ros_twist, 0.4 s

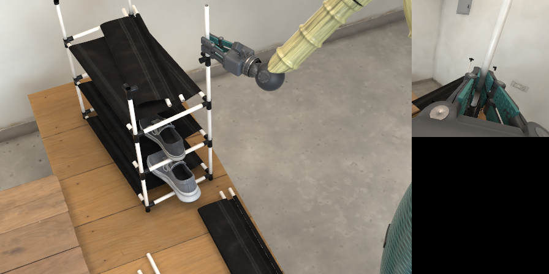R 845 -410 685, 95 -30 2, -30 -95 1, 13. Camera 288 923 1872, 26 -61 -75, -93 -37 -2

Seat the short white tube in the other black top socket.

twist: {linear: {x: 0.000, y: -0.001, z: -0.026}, angular: {x: 0.00, y: 0.00, z: 0.00}}
gripper: {position: 0.000}
